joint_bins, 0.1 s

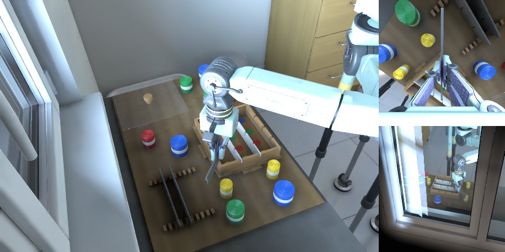R joints -58 103 83 105 78 93 -94, 712 35 122, 3 2 -100, 71 -71 0, 3. Torso joints 618. Base. Camera 950 540 781, -22 -68 -70, -93 37 -7

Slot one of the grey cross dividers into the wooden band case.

124 126 124 141 128 128 147 0 128 128 128 128
